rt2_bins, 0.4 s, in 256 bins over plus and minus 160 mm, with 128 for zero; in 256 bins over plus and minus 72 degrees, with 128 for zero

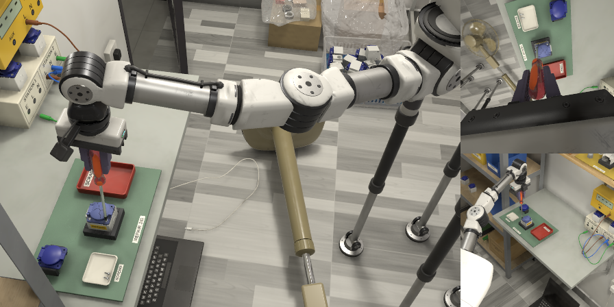R 947 17 258, 9 -1 -100, 89 -44 9, 22. Base. Camera 883 662 1066, -18 -59 -79, -96 29 0

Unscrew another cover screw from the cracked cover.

0 129 128 128 122 133 211 255 128 128 128
